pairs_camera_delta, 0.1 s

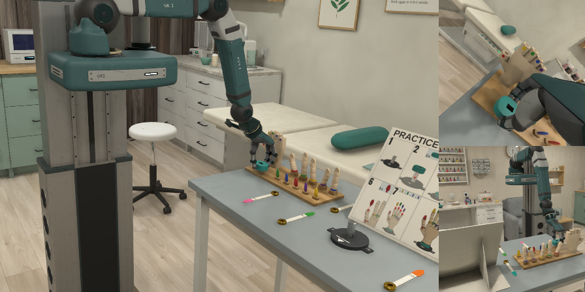R 152 63 1577, -4 95 30, 84 -13 52, 38, tips 15 16 124, 21 69 125, 4 70 125. Base. Camera 587, 5 -95 -31

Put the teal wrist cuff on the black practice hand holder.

position x=-14 y=-38 z=-23 rotation rx=+0.4 ry=+0.4 rz=+0.3 grip=-15 thumb thumb_x=+1 thumb_y=+20 thumb_z=-4 index index_x=-1 index_y=-13 index_z=-3 middle middle_x=+0 middle_y=-7 middle_z=-2
